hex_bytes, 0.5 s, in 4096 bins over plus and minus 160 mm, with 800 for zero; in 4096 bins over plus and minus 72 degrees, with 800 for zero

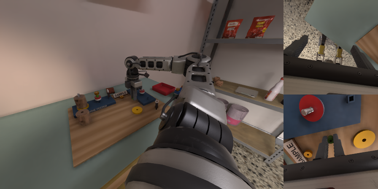R -49 306 498, 0 100 0, 58 0 -81, 14. L -390 60 -6, 0 100 0, 43 0 90, 110. Base. Head -65 30. Camera 347, 0 50 87, 100 0 0

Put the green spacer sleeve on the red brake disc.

AC778844B800800800EEC800800800800800800000800800800800800
